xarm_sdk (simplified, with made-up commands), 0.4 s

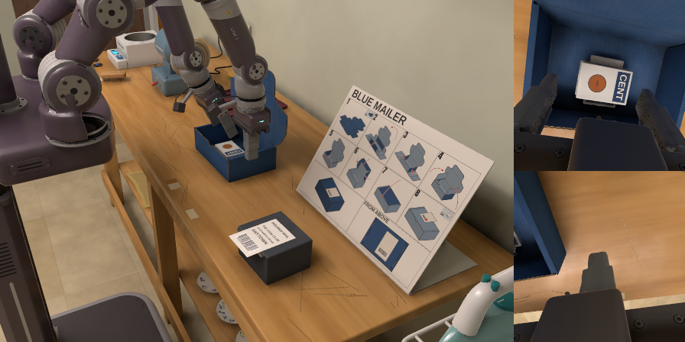R 445 -208 116, 1 0 -100, 2 -100 0, 0. L 463 -5 99, 39 -6 -92, 3 -100 8, 94. Base. Camera -54 -1175 724, 40 76 -52, 88 -47 0
right.set_servo_cartesian([444.8, -208.1, 115.7, 179.8, -0.5, 1.0])
right.set_gripper_position(0)
left.set_servo_cartesian([463.1, -4.7, 98.6, 175.1, -22.9, 3.4])
left.set_gripper_position(850)
base.move(0.0, 0.0, 0.0)

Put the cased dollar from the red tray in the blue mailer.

right.set_servo_cartesian([445.3, -207.6, 115.5, 179.7, -0.5, 1.0])
left.set_servo_cartesian([458.0, 41.3, 112.0, 171.3, -20.2, 4.8])
base.move(-0.1, 0.0, 0.0)
